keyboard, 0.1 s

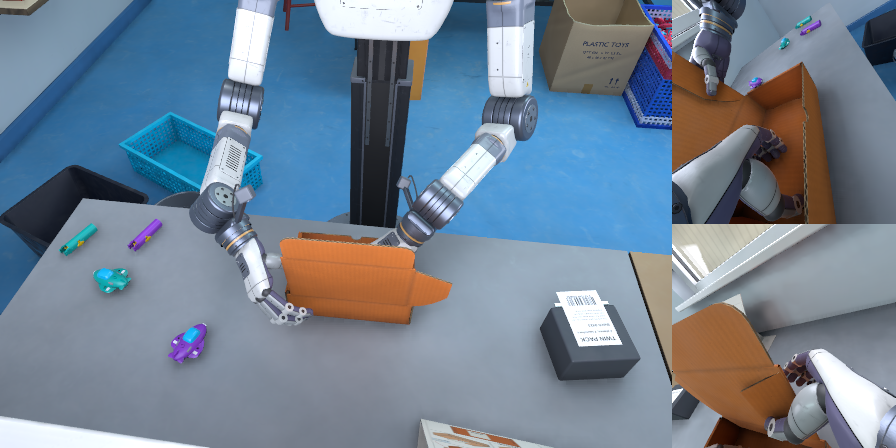R -60 712 491, 87 50 -4, -13 14 -98, 60, tips 15 10 124, 21 84 125, 4 85 125, -12 85 121, -27 87 109. L 73 832 610, 0 100 -1, 94 1 34, 63, tips 17 -8 124, 21 -86 125, 4 -85 125, -13 -87 122, -27 -89 109. Base. Camera 1608, -1 74 68, 100 1 0

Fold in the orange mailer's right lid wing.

R> a1 w3 x3 thumb 0 -1 1
